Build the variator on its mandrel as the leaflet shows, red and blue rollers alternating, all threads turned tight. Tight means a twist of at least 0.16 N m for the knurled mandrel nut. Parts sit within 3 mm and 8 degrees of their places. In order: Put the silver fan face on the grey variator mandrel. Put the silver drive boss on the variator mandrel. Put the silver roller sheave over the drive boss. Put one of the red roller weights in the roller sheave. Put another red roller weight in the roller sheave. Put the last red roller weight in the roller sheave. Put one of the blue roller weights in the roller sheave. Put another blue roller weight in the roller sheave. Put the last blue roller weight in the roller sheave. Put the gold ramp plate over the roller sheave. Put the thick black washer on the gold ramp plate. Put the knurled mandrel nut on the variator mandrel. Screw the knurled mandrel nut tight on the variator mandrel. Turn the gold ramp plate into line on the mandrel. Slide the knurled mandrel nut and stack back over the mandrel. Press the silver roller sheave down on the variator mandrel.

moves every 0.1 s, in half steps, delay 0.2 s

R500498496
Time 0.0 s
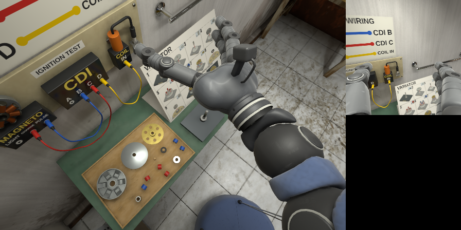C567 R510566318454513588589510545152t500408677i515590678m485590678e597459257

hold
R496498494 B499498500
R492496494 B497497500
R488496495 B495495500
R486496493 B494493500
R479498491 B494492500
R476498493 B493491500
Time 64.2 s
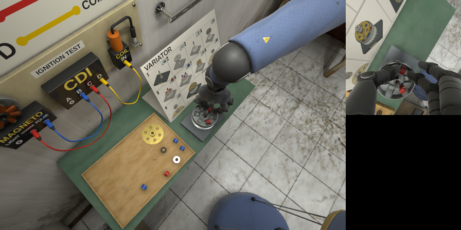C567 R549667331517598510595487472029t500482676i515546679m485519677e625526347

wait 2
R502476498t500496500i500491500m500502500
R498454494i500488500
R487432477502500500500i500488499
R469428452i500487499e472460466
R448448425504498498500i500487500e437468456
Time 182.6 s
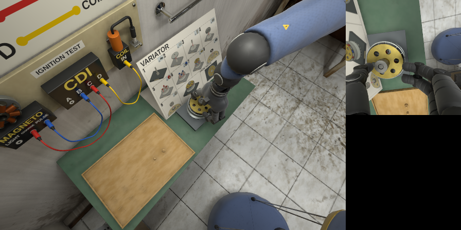C567 R543666323499600500545501411072t500411676i515506660m485506660e639547360

R502500496498598498500t500509503i500498499
R502500498498600498500t500507502m500499499
R502502498498598500500t500506502m500499499e504522508
R502500498498598500500t500505501i500499499m500498499
R500496496498598500500t500504501i500498499e504516506
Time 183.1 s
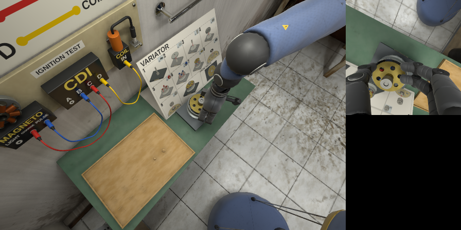C567 R543665323500600501456501410060t500420679i515503658m485503658e639551361

R500496496498596500500t500504501e502506502
R500496496500592500500t500504501m500499500e500482496
R500498496500588500500m500499500e500484496
R500498496500574500500e498482494
R502498498500552500500t500502500e497464488
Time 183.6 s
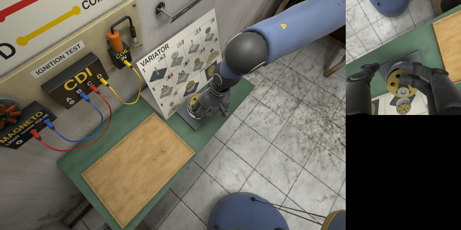C567 R543666323500600500402500479052t500427681i515501657m485501657e639552361

R500496498500528500500t500501500e495466488
Rt500484495i500506503m500506503
Rt500487495
Rt500490496
hold
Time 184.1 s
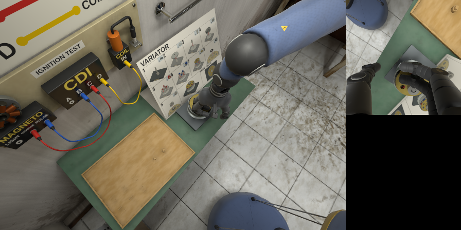C567 R543666323501600500402501521053t500426680i515501657m485501657e638545359

hold
R502496496500512500500t500507500i500521501m500521501
R502496498500520500500t500503501i500520500m500520500
R500496498500514500500t500500502i500515499m500515499
R500498498500502500500t500495500i500507500m500508500
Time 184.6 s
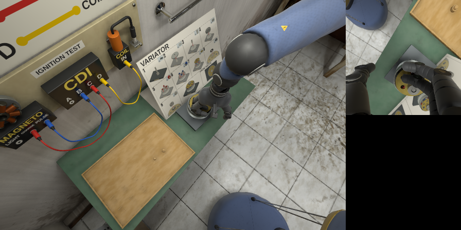C567 R543666323501600500403501524069t500418677i515510660m485510660e638545359

R500498496502494500500t500504499
R500498498502486500500t500507499
R500496498500468500500t500508499m500501500
R502496498500448500500t500507499i500501500e502492498
R502496498500426500500t500509499
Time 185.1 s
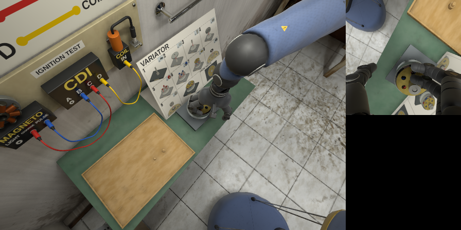C567 R543666323501600500404500526084t500420677i515526660m485527660e638545359

R500496496500412500500t500509500e500488496
R500498498502406500500t500507500e498484494
R500498498502404500500
R500498498500404500500e502486496
R500498498500404500500t500499500
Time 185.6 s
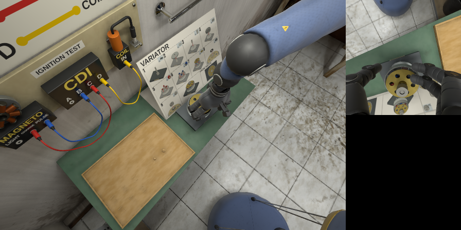C567 R543666323500600501410500457070t500434676i515527660m485527660e637541358

R500496498500404500500t500498500e500484494
R500496498500404500500t500492501i500499500m500499500
R496498496500404502500t500497502i500497499m500497499e498486494
R494498494500402502500i500496499
R494496492500400500500t500511503m500497499e493482490
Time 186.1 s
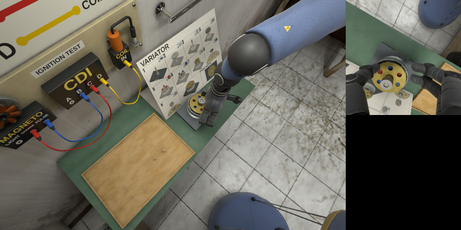C567 R544666324500600500478500403079t500425676i515527660m485527660e637537356

R497498490500398500500t500516503i500498499m500498499e495482490
R499496488500400500500t500518503i500498499m500498499e498484492
R503498490500402500500t500518503e496486492
R504498492500404500500t500517503m500498499e496486492
R504498496500404498500t500514502i500497499m500497499e494486492
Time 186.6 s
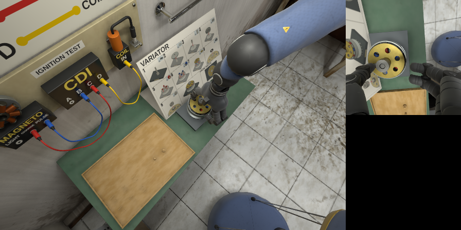C567 R542666324499600501564501423083t500418676i515523659m485524659e636531353

R500500498500404498500t500509501i500498499
R500500498500404498500t500506501e489484489
R500498498500404500500
R500496496500404500500t500502500e491478486
R500496496500404500500
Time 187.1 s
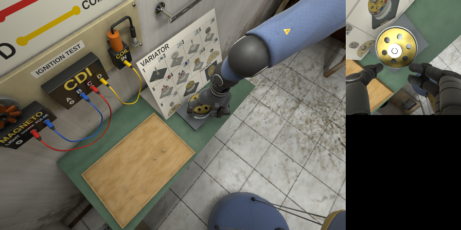C567 R543666323500600500600500503061t500437678i515521658m485521658e634525350

R500496498500404500500e489480485
R500498498500404500500
R502496498502402500500
R502498496500404500500e489478483
R500498498500404500500i500499500
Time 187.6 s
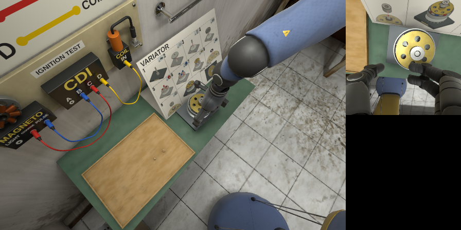C567 R543666323500600499559500581059t500439678i515521658m485520658e631519345

R488498499500414502500e492498496
R486500497500436500500e501528518
R488500495498462498500e503536524
R494506496498482496500e495526514
R498506496
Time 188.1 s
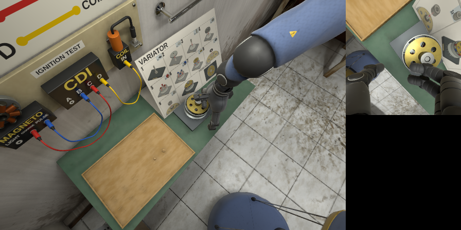C567 R544665323499600501488499599059t500439678i515522657m485520658e632516344

hold
hold
hold
Rt500497500e499520510
R500506496498504498500t500499500e501530516
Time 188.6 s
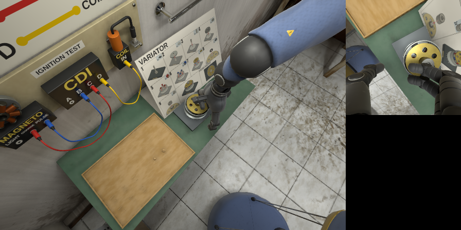C567 R543665323499600501480499598058t500439678i515519656m485520658e632518345

R500506496498508498500i500500501m500499500e503534520
R502506496498514496500t500502500e505540524
R502506496496532498500e512560533
R502506498496554498500e514560533
R504506500498576498500
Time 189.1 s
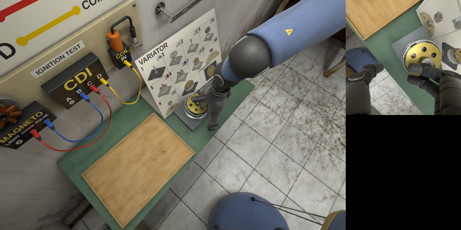C567 R542665323500600501488499599058t500439678i515519656m485520657e633523348

R502498498500482500500i500501502e498492496
R500494496
R494490494500466502500
R496500496
hold
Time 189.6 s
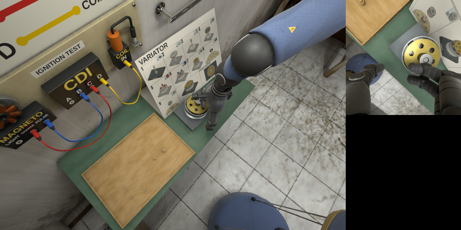C567 R543664323499600501496499600057t500440678i515519657m485519657e636526351

hold
R502500498500516500500t500503501i500499500m500498500e507528516
R502500498500532500500t500509501i500497499m500496499e511548525
R502498498500540500500t500509500i500496498m500496498
R502498498498542500500t500507500i500497499
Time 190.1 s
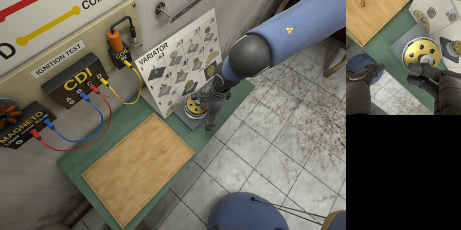C567 R542664323499600501502499600055t500441679i515518657m485519657e635528352

R500496496500542500500
R500496496500540500500
R500498496500534500500t500468497i500502504m500502504
R502498498500528500500t500470497i500500504m500500504
R500498498500516500500
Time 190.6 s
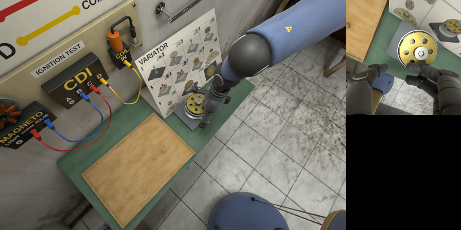C567 R543665323499600501539499592044t500449679i515515656m485516656e636534354

R500496498t500490498i500497501m500497501
Ri500496501m500496501
Rt500498500i500495500m500496500
Rt500502500i500495500m500495500
R500498498t500503500i500495500m500495500
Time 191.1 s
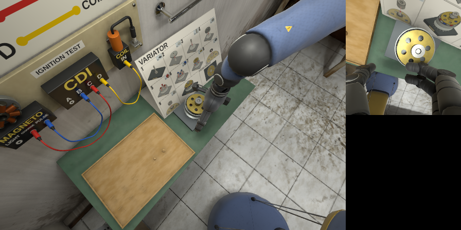C567 R543665323499600501548499588074t500418677i515514660m485514660e637535355

R500502498500514498500i500496500m500495500
R502504498498530498500
R500504498498530500500
R502500498498522500500t500499500m500499500
R502498496500530500500t500497500e500506502
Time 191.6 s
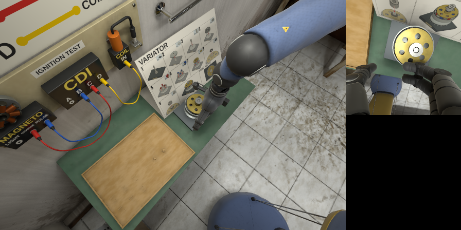C567 R543665323500600500560500580065t500420676i515507660m485507660e636536355

R500498496500548500500t500503503i500496498m500497498
R500498498500568500500t500496500i500499500m500499500
R500498498500584500500t500498500e505522510
R500498498500592500500i500502501m500501501
R500496498500596500500e507520510
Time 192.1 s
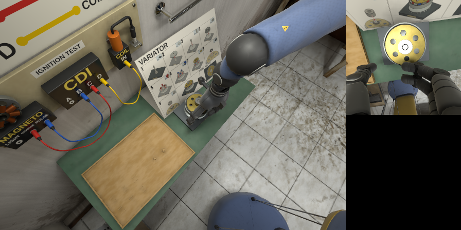C567 R543666323500600499585500553063t500420678i515505659m485506659e637539357

R500496498500596500500
R502498498500596500500
R500498498500594500500t500498501i500499500m500499500e502522508
R502498498500596500500t500502502i500497499m500498499
R500500496500594500500t500504502i500497498e500518506
